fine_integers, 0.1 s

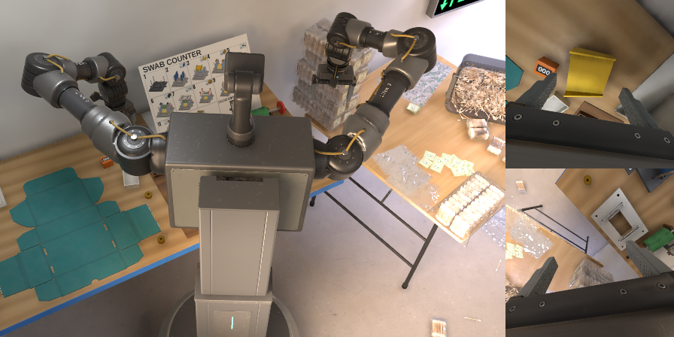R 512 -304 252, 0 0 -100, 0 100 0, 110. L 466 403 85, 0 0 -100, 77 -64 0, 100. Base. Camera -898 25 1557, 64 -4 -77, 0 -100 5
51243,-30430,25157,-17,-31408,-5,11000,46635,40263,8458,-28396,-13416,-21,10020,0,0,0

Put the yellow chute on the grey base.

51226,-30410,25177,-15,-31411,1,11000,46562,40217,6242,-28402,-13415,-21,10020,11,0,3
